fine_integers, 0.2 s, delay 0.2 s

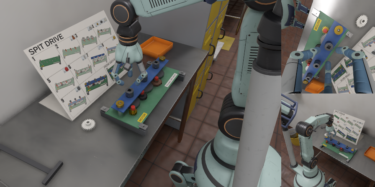R 345 29 1017, -1 0 -100, 100 0 -1, 47, tips 0 -32 147, 27 16 146, -27 16 146. Base. Camera 9 547 1499, 36 -65 -67, -87 -50 1
34491,2912,101653,-22209,-22159,145,4665,0,-3177,14666,2695,1556,14618,-2691,1556,14618,0,0,0

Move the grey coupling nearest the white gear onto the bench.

34664,3439,98351,-22190,-22189,146,4718,0,-3191,14666,2730,1566,14627,-2727,1565,14627,0,0,0
